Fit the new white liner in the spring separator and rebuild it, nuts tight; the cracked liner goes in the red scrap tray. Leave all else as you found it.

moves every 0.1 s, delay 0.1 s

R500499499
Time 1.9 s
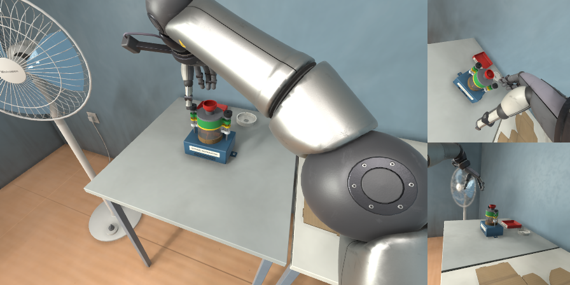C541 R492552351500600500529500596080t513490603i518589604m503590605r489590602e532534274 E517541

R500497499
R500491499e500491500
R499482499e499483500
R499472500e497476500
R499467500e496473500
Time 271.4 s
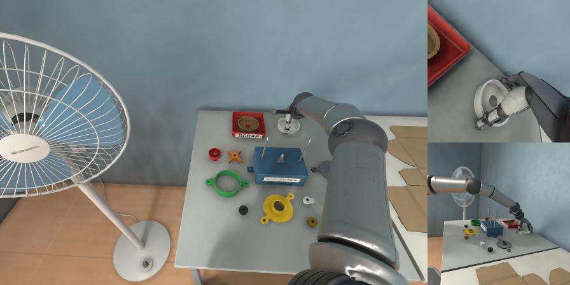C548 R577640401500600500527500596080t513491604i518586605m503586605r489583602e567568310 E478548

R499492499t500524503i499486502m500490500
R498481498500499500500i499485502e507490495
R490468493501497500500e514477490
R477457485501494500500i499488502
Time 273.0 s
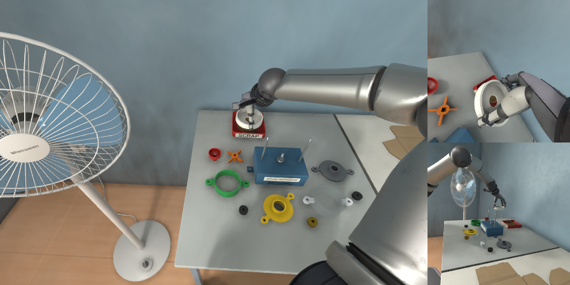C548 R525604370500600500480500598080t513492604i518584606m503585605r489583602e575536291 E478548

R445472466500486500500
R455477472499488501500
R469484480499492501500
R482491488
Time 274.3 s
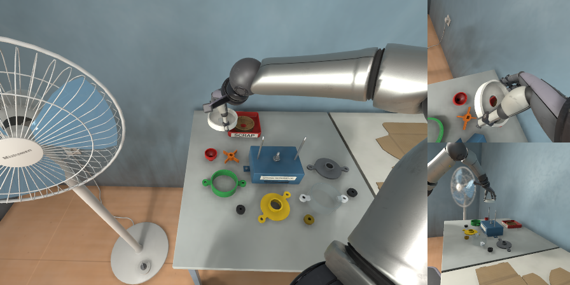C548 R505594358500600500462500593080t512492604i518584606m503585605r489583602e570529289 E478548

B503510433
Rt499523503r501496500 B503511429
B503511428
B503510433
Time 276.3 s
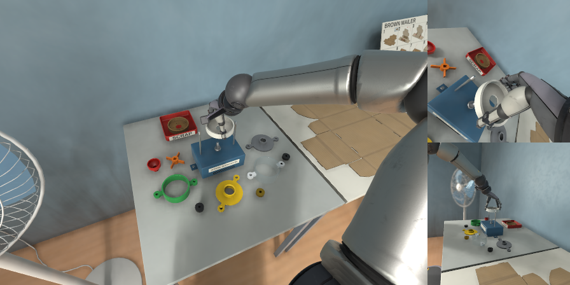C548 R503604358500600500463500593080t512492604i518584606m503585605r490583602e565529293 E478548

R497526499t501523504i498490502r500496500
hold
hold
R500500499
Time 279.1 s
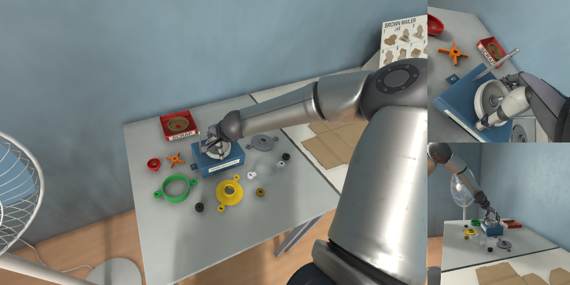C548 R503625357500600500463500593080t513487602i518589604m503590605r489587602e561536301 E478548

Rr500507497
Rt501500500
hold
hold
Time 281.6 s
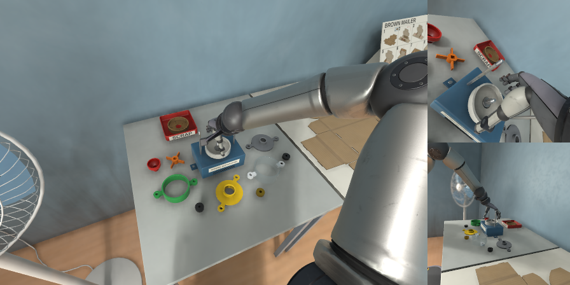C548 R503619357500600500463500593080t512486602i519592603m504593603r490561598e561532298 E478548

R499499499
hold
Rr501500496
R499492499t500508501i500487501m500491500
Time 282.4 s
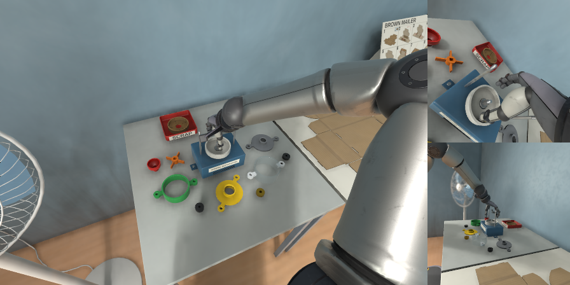C548 R502614357500600500463500593061t512503605i520574605m505579605r492534555e562530296 E478548

R463451497500497500500t500507500i500494500m500488500
R443472496500496500500t500505500i500495500m500495500
R429493496500495500500t500504500m500495500
R426511496499495500500m500496500e440500519
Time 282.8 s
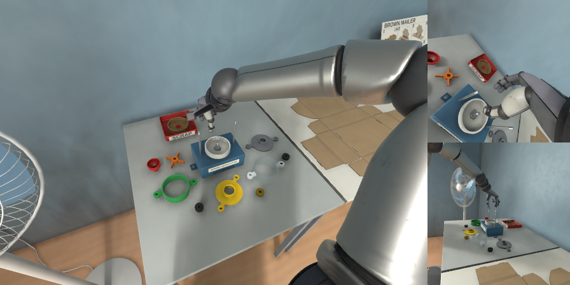C548 R494597357500600500461500592041t513512605i520565605m505567606r492534555e558526293 E478548

R430526496500496500500t500501500m500498500e439508521
R443539496500497500500t501508499i500495500m500495499r500500499
R462551496t500501500i501500500m500499500r499500500
R479559497500498501500i500501500
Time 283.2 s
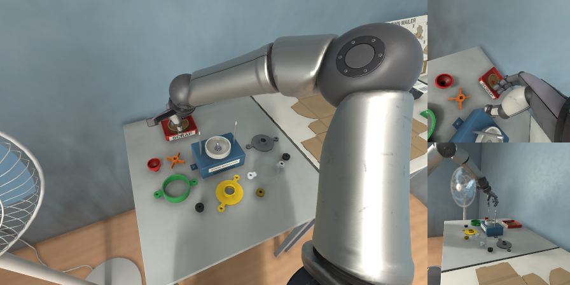C548 R472604356501600500457500590034t513516605i520562605m505563605r492534555e540527299 E478548

R491563498r500500501e469522515
R497560499
R499552499
R500537499
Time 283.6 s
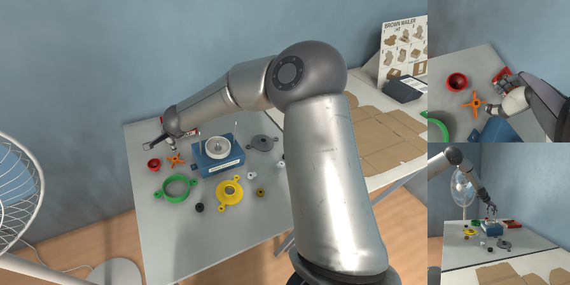C548 R467623356500600500455500589033t513516605i520562605m505562605r492534556e528533304 E478548

R500521498
hold
hold
hold
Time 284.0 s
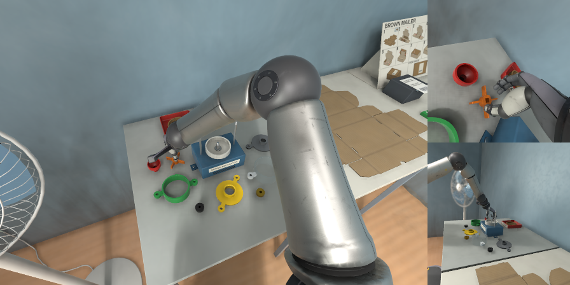C548 R467633355500600500455500589034t513516605i520562605m505562605r492534556e525538306 E478548

hold
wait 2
R500507500500499500500
R501514500500498500500
R501519500
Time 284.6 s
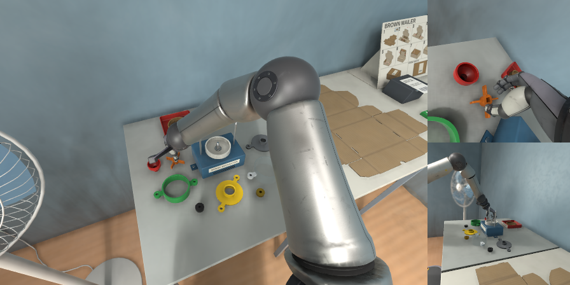C548 R467634356500600500455500589034t513516605i520562605m505562605r492534556e525538307 E478548

R501519500
R500513499
R500507499
hold
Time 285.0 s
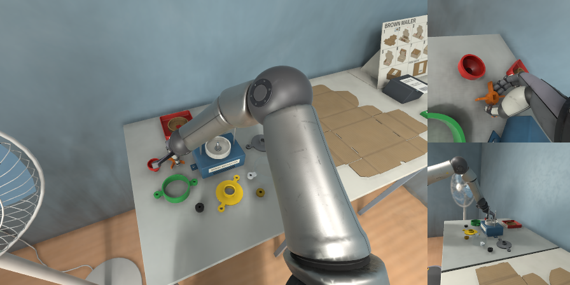C548 R467640356500600500454500589034t513516605i520562605m505562605r492534556e525543309 E478548

hold
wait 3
Rt500506500i500495500m500495500
hold
Rt500506500i500494500m500494500
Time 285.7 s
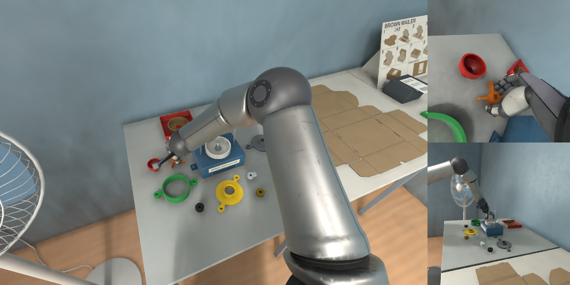C548 R467640356500600500454500589029t513519605i520560606m505560606r492534556e525543309 E478548

Rt500505500i500494500m500494500
Rt500505500i500494500m500494500
Rt500504499i500498499m500498499
Rt501512496i499495498m500496497r500500498
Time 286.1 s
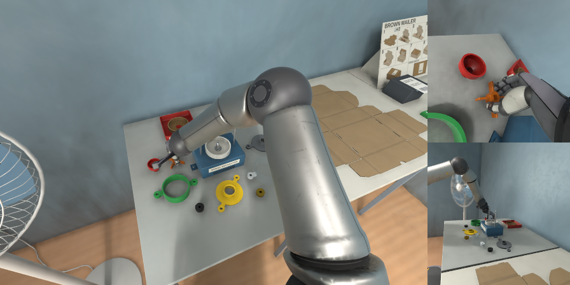C548 R467640356500600500454500589021t513521605i520555606m505555606r492534556e525543309 E478548

Rt502520493i499492497m500492496
R499492499t502522492i499490497m500490496r500500497
R499479499t501517495i499491498m499491497
R499460499t501513496i499492498m499493497r500500498
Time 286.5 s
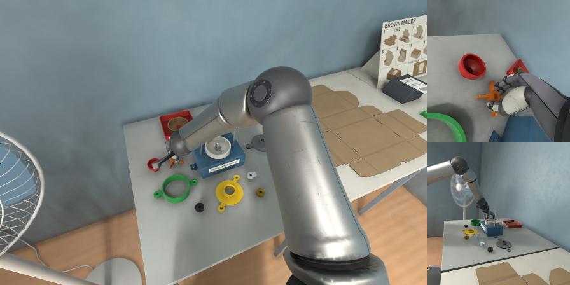C548 R467639356500600500454500589017t513525604i520555605m506555605r492534553e525543309 E478548

R500442499r500500498e508464479
R500427499501500499500m499493498r500500498e519463477
R501420498500499499500r500500498e530468480
R511422499500494499500e546478485
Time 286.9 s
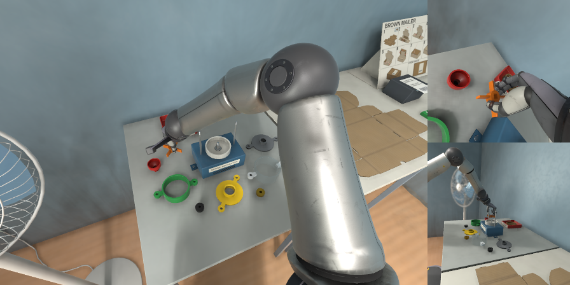C548 R467621356500600500454500589018t513524604i519555605m505555605r492534551e527533304 E478548

R528430500499484500500r500500498e567492491
R548446501500474500500e586512496
R565462503500465500500t501516495m500492496r500501498e597534499
R574480504500461500500t501518494i499491497m500491496e594550498
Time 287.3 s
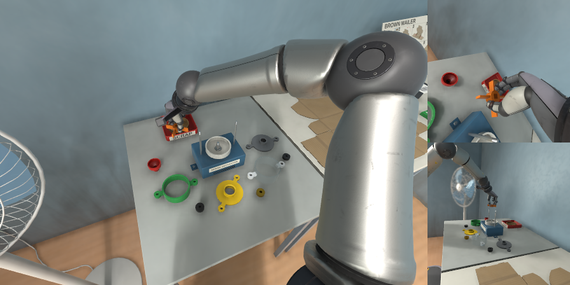C548 R477600356500600500439500579018t513524604i519555605m505555605r492534549e546528300 E478548

R577494505500459500500t501520493i499490497m500490496e581558495
R567513504500464500500r500501499
R547535502501474500500
R526548501501485499500
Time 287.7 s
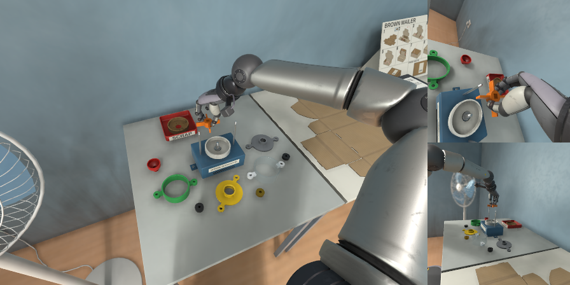C548 R499598358500600500412500548017t513524604i519554605m506554605r492535547e573545299 E478548

R511550500501493499500
R504538500t501513496i500493498m499494498r499501499
R501523499
Rr500501500
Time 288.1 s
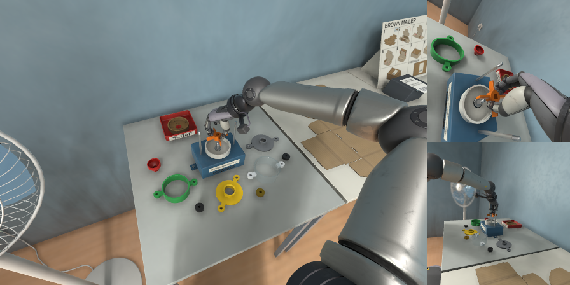C548 R504613358500600500408500540018t512524604i519554605m506555605r491536547e577553300 E478548

Rm499493497
hold
hold
hold
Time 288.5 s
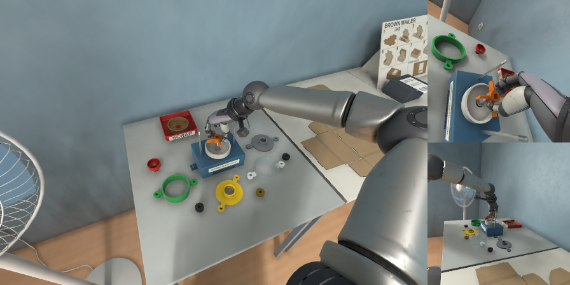C548 R504615358500600500408500539018t512524604i520554605m506554605r492537547e577553300 E478548

hold
R500501500500496500500
R500504500500494500500
R500508500500494500500
R500511499500496500500
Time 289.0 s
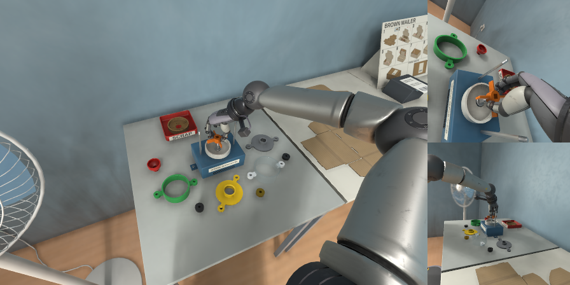C548 R504615358500600500407500536018t512524604i520554605m506554605r492537547e577554300 E478548

R500514499
R500517499
R500518500
R499515500
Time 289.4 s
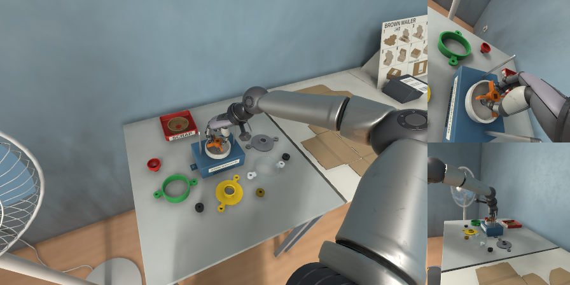C548 R504620358500600500406500533018t512524604i520554605m506554605r492537547e576556301 E478548

R499510499
Rt502514496
hold
hold
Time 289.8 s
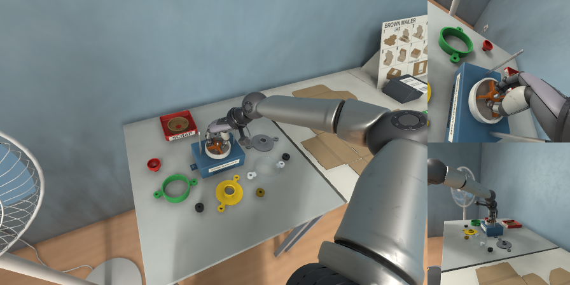C548 R504624358500600500406500534018t513524604i520554605m506554605r492537547e576557302 E478548

hold
Rt501507498i500497499m499497499
Rt499500500i500499500m500500501
Rt500499500i500501500m500502500
Rt500498500i500503500m500503500
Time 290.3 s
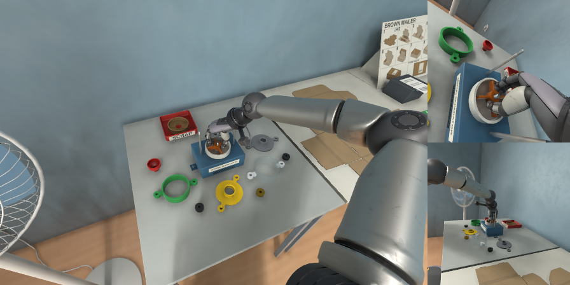C548 R504624358500600500406500534020t513522604i520555605m506555606r492537547e576557302 E478548

Rt500497500i500504500m500504499
Rt500494500i500507500m500506500r500499502
Rt500495500m500505500r500499504
Rr500499504
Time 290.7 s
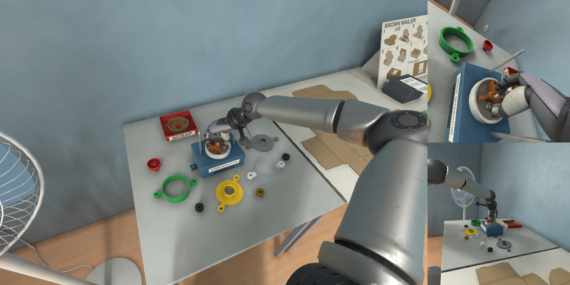C548 R504624358500600500406500534030t513518604i520561605m506560605r492536548e576557302 E478548

Ri500501500r500499505
Rr500499504
Rr500499504
hold
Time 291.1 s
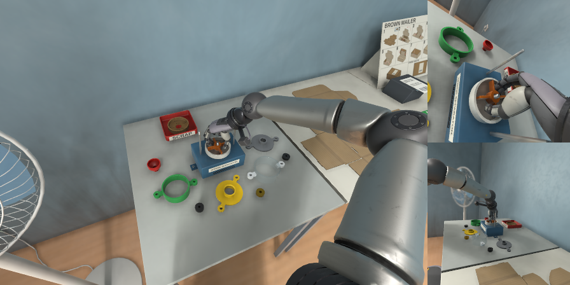C548 R504624358500600500406500534034t513516604i520563605m506563605r492535554e576557302 E478548

R500494500
R500484499
R501473498
R504465494500499500500e510495491
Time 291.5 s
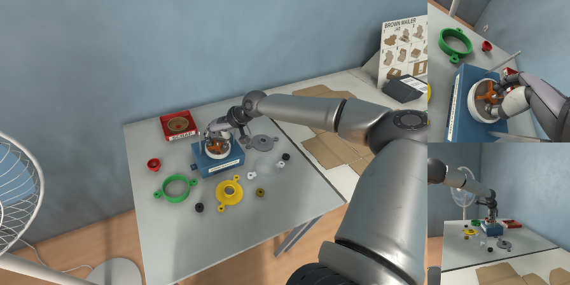C548 R504621358500600500406500533034t513516604i520563605m506563605r492534555e576557302 E478548

R514469484499497500500
R529483470499495500500
R541500457500493500500
R547514449500492500500
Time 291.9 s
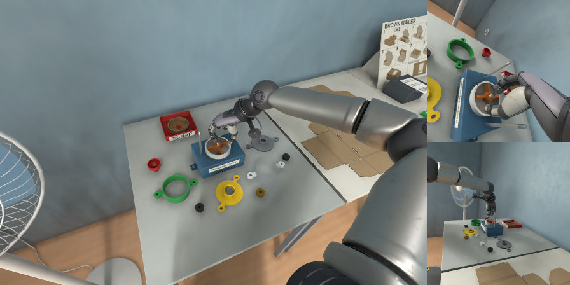C548 R510613353500600500405500530034t513516604i520563605m506563605r492534555e582556297 E478548

R547520447500491500500
R547523447500491500500
R545527449500491500500
R543532452500492500500
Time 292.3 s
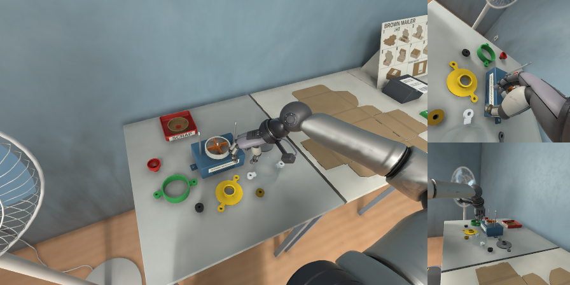C548 R526619336500600501402500521034t513516604i520563605m506563605r492534555e597572281 E478548

R535535461499493499500
R524535473499495499500
R513528485
R505518493
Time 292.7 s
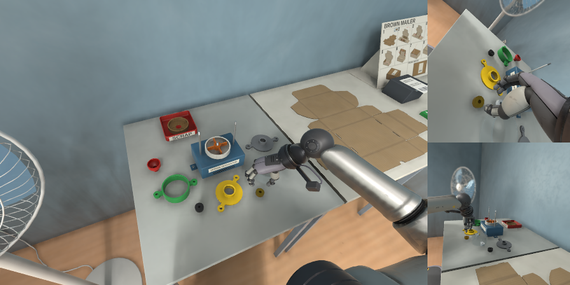C548 R536630325500600500401500514034t513516604i520563605m506563605r492534555e601591265 E478548

hold
hold
hold
hold
hold
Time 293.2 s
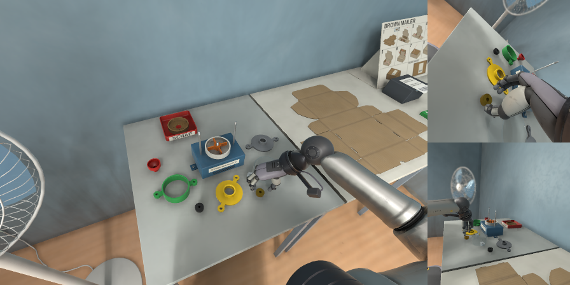C548 R537634324500600500401500514034t513516604i520563605m506563605r492534555e602593262 E478548

hold
hold
hold
R499499501
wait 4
R499507500
R499515500
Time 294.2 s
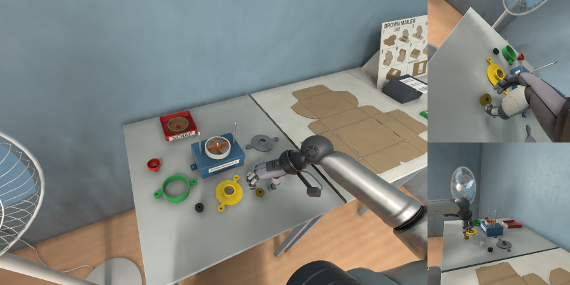C548 R537633324500600500401500514034t513516604i520563605m506563605r492534555e601592262 E478548

R499520500
R499520500
R499514500
hold
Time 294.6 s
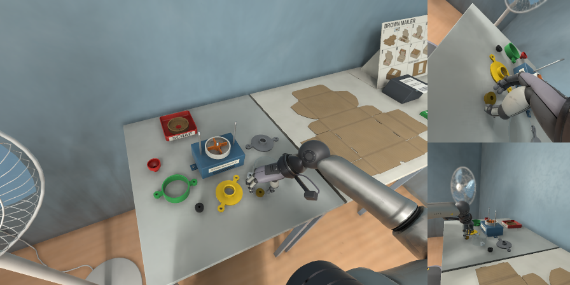C548 R537639324500600500401500514034t513516604i520563605m506563605r492534555e602592263 E478548

hold
hold
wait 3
Rt500505500i500495500m500495500
hold
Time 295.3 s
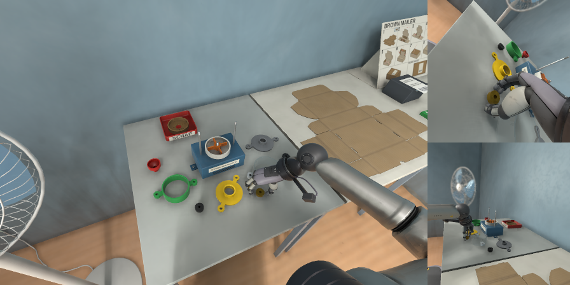C548 R537641324500600500401500514034t513516604i520563605m506563605r492534555e602592263 E478548

Ri500495500m500495500
Rt500504500i500495500m500495500
Ri500495500m500495500
Rt500499500i500499500m500495500
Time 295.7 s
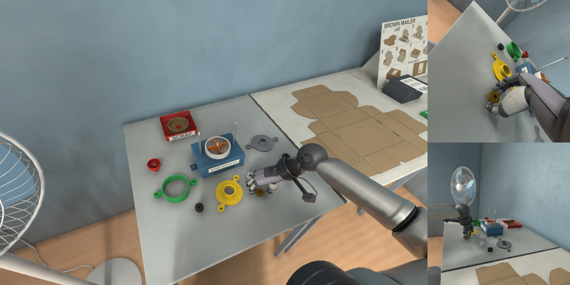C548 R537641324500600500401500514023t513521604i520557605m506556605r492534555e601592263 E478548

Rt500504499i500498499m500498499
Rt501514496i499495498m499496497r500500498
Rt502521493i499491497m499493496
Rt501516496i499493498m499494498r500500498
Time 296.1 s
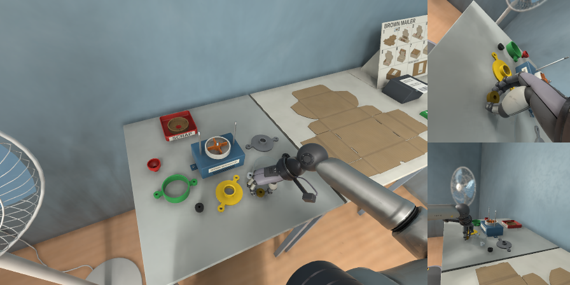C548 R537641324500600500401500514021t513521604i520555605m506555605r492534555e601592263 E478548

R499493500i499492498m500493498r500500498
R498480501t501515496r500500498
R491466508500498500500i499491498r500500498
R479456520501496500500t501516495m500492497r500500498
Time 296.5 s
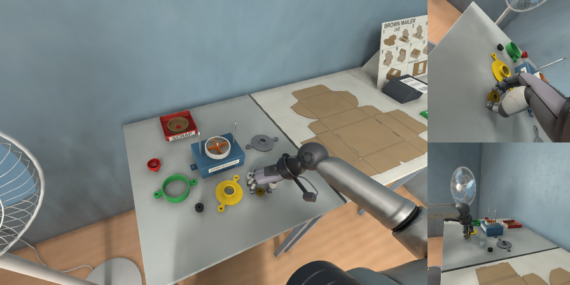C548 R537639324500600500401500514020t513523604i520555605m505555605r492534552e602592263 E478548

R466453533500493500500r500500498
R457455543500491500500t501518495i498491497r500500498
R452459549500490499500t502520493i498489496m500491496r500500498
R449461552501490499500t502521493m500490496r500501498
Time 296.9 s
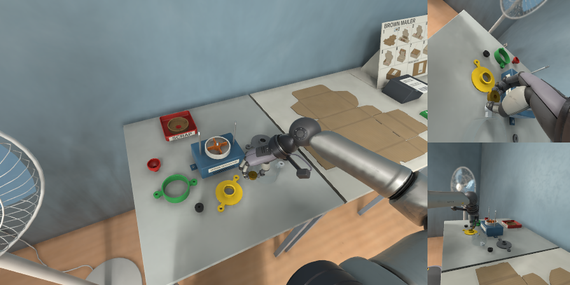C548 R529625333500600500400500507019t513523604i520555605m505555605r492534550e599578277 E478548

R448463553501487500500e438441561
R447465552501482500500r500501499
R452473544500472501500
R463484530500461501500
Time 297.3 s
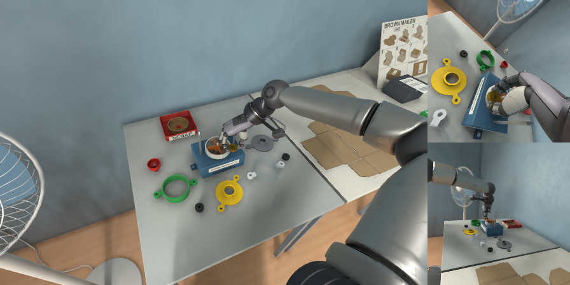C548 R514613350501600500400501493019t512523604i520554605m506554605r492535548e581555297 E478548

R477496517500452501500
R489505507500447501500
R496509502500446501500
R498511500500445501500
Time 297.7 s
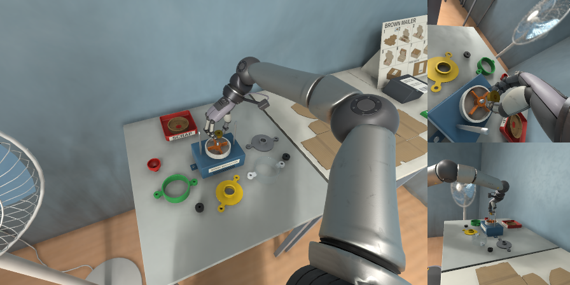C548 R504610358501600500414501448019t512523604i520554605m506554605r492535548e560555310 E478548

R499511499500450500500
R499511498500458500500
R499509498500470500500
hold
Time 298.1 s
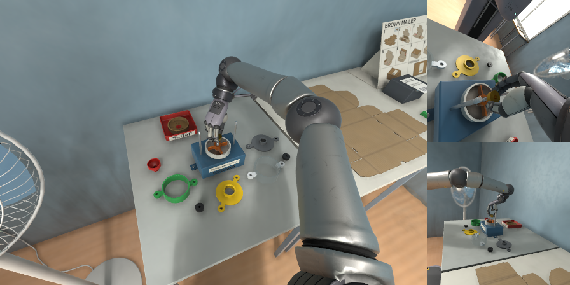C548 R504614358500600500455500410019t512523604i520554605m506554605r492535548e544560315 E478548

R500502499501492500500
hold
R500499499
hold
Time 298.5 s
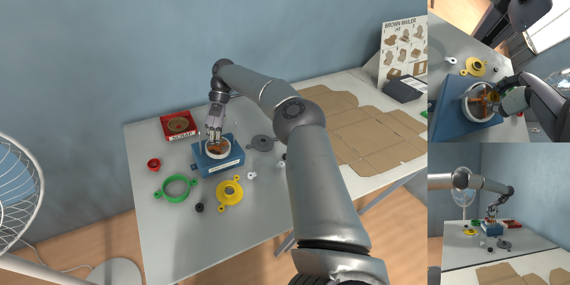C548 R504615358500600500470500405019t512523604i520554605m506554605r492535548e540562316 E478548

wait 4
R500499498
hold
hold
hold
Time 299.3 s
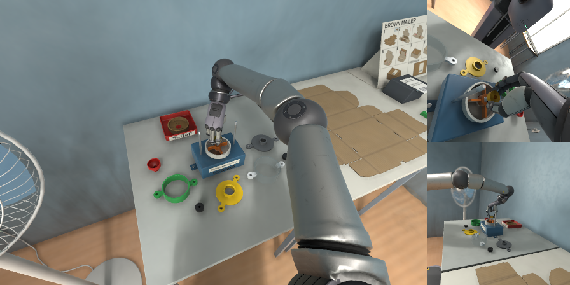C548 R504615358500600501470501405019t512523604i520554605m506554605r492535548e540561316 E478548

Rt503521493r500501499
hold
hold
R500502499
R500505499
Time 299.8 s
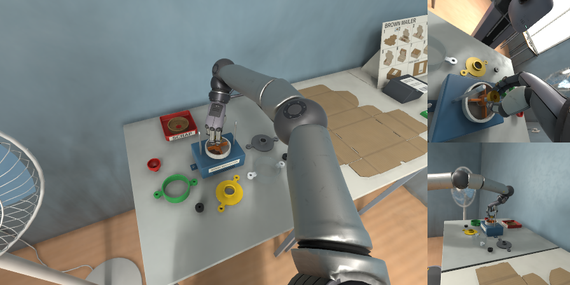C548 R504615358500600501470501405019t513523604i520554605m506554605r492536547e540561316 E478548

R500507499
R500508499
hold
hold
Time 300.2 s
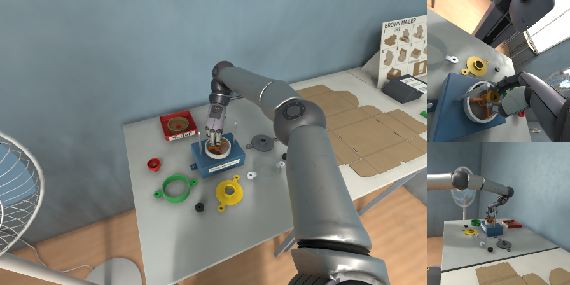C548 R504618358500600501470500405019t513523604i520554605m506554605r492536547e540562316 E478548

hold
hold
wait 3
Re502504501
Re503508502
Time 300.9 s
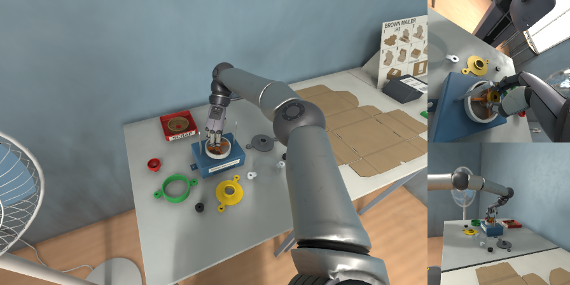C548 R504618358500600501470501405019t513522604i520554605m506554605r492536547e540563316 E478548

Re504510502
Re505512502
hold
hold
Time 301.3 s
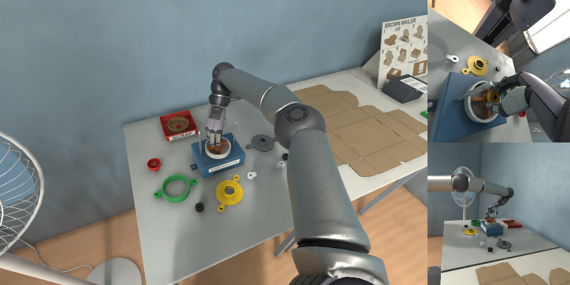C548 R504618358500600501470500405019t513522604i520554605m506554605r492536547e541565316 E478548

hold
hold
hold
R500500499500523500500
R500500499499547500500i498491497m499492497
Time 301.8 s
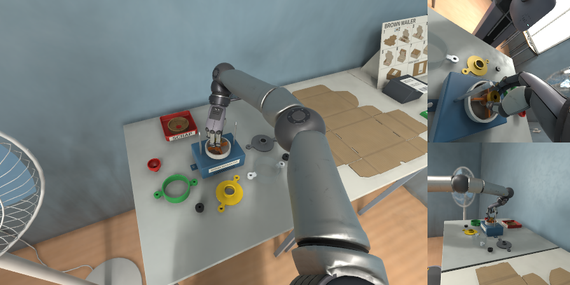C548 R504618358500600501470501405019t513522604i520554605m506554605r492536547e542567316 E478548

R500500499499566500500
R500499499499573500500t503520493e569492478
R500499499500575501500
R500499499500575501500
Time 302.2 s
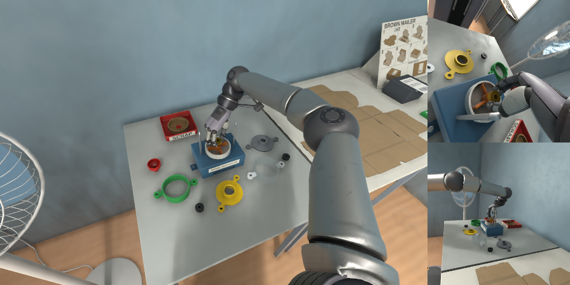C548 R504619358501600500423501437019t512523604i520555605m505555605r492536547e558564313 E478548

R500499499500569502500t503518494
R499499498500562502500e538491474
R499499498500556502500
R499499498501552501500
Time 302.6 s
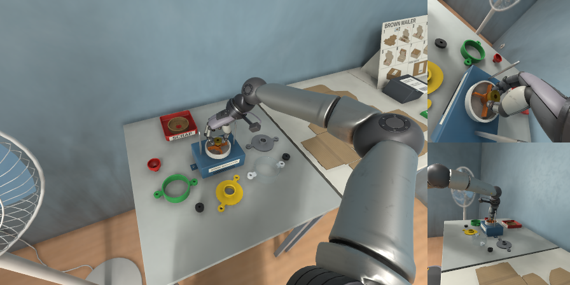C548 R505618358502600500400502509019t513524604i520556605m505555605r492536547e575561304 E478548

R499499498501550501500
R499499498501550501500e500477492
R499499498500550501500
R499499499500550501500
